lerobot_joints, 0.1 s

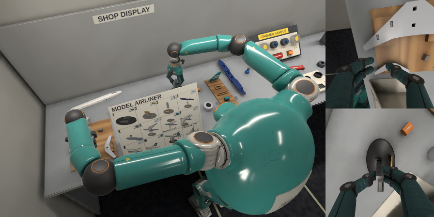R joints 109 22 -89 62 -74 83 35, 522 35 102, -3 -3 -100, -90 -43 4, 5, tips 0 -12 144, 12 10 146, -12 10 146. L joints 79 107 -84 93 -74 77 -18, 358 575 101, -5 2 -100, 94 -33 -6, 25, tips 0 22 145, 12 -21 147, -12 -21 147. Torso joints 474. Base. Camera -156 474 930, 54 -28 -80, -49 -87 -3
{"right_j1.pos": 109.4, "right_j2.pos": 21.9, "right_j3.pos": -89.4, "right_j4.pos": 61.5, "right_j5.pos": -73.6, "right_j6.pos": 82.9, "right_j7.pos": 34.7, "right_grip.pos": 4, "right_thumb_x.pos": 0.0, "right_thumb_y.pos": -11.9, "right_thumb_z.pos": 143.8, "right_index_x.pos": 11.5, "right_index_y.pos": 10.4, "right_index_z.pos": 146.0, "right_middle_x.pos": -11.5, "right_middle_y.pos": 10.2, "right_middle_z.pos": 145.9, "left_j1.pos": 79.2, "left_j2.pos": 107.4, "left_j3.pos": -83.8, "left_j4.pos": 92.6, "left_j5.pos": -74.3, "left_j6.pos": 77.3, "left_j7.pos": -18.2, "left_grip.pos": 20, "left_thumb_x.pos": 0.0, "left_thumb_y.pos": 21.9, "left_thumb_z.pos": 145.4, "left_index_x.pos": 11.5, "left_index_y.pos": -20.7, "left_index_z.pos": 146.7, "left_middle_x.pos": -11.5, "left_middle_y.pos": -20.7, "left_middle_z.pos": 146.7, "t1.pos": 473.6, "forward.pos": 0.0, "left.pos": 0.0, "turn_left.pos": 0.0}

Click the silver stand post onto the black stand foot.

{"right_j1.pos": 108.8, "right_j2.pos": 21.8, "right_j3.pos": -89.4, "right_j4.pos": 61.3, "right_j5.pos": -73.6, "right_j6.pos": 82.8, "right_j7.pos": 33.9, "right_grip.pos": 0, "right_thumb_x.pos": 0.0, "right_thumb_y.pos": 20.0, "right_thumb_z.pos": 122.7, "right_index_x.pos": 11.5, "right_index_y.pos": -17.1, "right_index_z.pos": 131.0, "right_middle_x.pos": -11.5, "right_middle_y.pos": -16.9, "right_middle_z.pos": 130.9, "left_j1.pos": 79.2, "left_j2.pos": 107.4, "left_j3.pos": -83.8, "left_j4.pos": 92.6, "left_j5.pos": -74.3, "left_j6.pos": 77.3, "left_j7.pos": -18.2, "left_grip.pos": 20, "left_thumb_x.pos": 0.0, "left_thumb_y.pos": 21.6, "left_thumb_z.pos": 146.1, "left_index_x.pos": 11.5, "left_index_y.pos": -21.0, "left_index_z.pos": 147.0, "left_middle_x.pos": -11.5, "left_middle_y.pos": -21.0, "left_middle_z.pos": 147.0, "t1.pos": 473.6, "forward.pos": -0.1, "left.pos": 0.2, "turn_left.pos": 0.0}
